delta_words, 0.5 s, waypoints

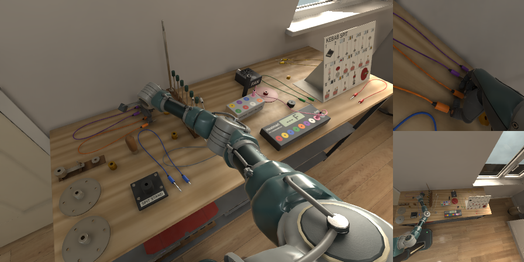R -229 592 591, 1 100 0, -53 0 85, 15, tips 17 26 107, 17 68 108, 6 43 74, -10 40 66, -21 39 59. Base. Camera 594, 0 76 65, 100 0 0

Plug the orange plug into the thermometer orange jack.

R right 1 down 4 away 1 tipaway 0 open 1t500500500i500500500m500500500r500500500l500500500 B500500500
